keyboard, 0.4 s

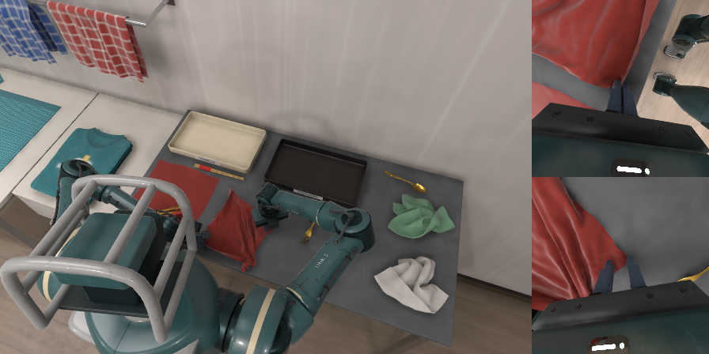R -14 1108 533, 0 100 1, 94 -1 33, 25. L -247 1104 471, 28 94 18, -29 26 -92, 2. Base. Camera 1122, -2 83 56, 100 3 0

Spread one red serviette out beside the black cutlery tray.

R> a5 s2 x15 L> x2
